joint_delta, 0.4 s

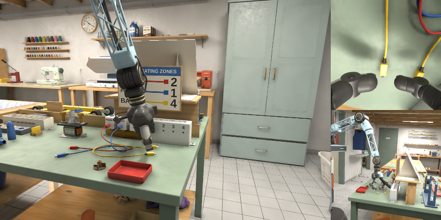R joints -11 64 -7 95 -18 13 -16, 786 37 39, 19 -14 -97, 73 68 4, 24, tips 0 -25 157, 30 125 157, 0 23 160, -30 124 157. Torso joints 696. Camera 189 -426 334, 82 54 -20, 55 -84 1

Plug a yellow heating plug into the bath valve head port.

R546532547474457499424501t500499500i500500500m500501500r500501499
